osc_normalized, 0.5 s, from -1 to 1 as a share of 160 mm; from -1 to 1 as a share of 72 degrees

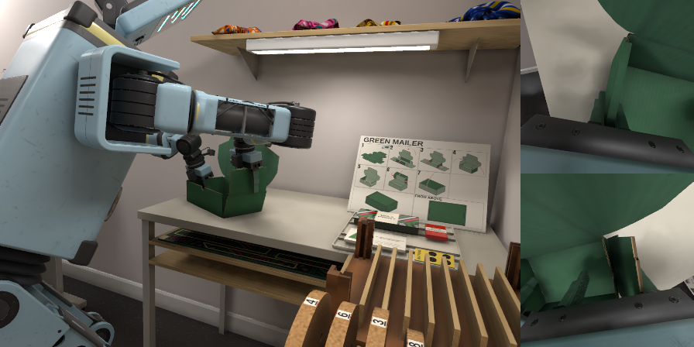R 526 -84 95, 17 2 -98, -11 -99 -4, 68. L 540 148 22, 38 -4 -92, -11 -99 0, 9. Base. Camera -254 -874 335, 72 68 -17, 69 -72 5

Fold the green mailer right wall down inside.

[-0.101, -0.452, 0.263, 0.108, 0.061, 0.010, -0.10, 0.000, 0.000, 0.000, 0.000, 0.000, 0.000, 0.87, 0.000, 0.000, 0.000]
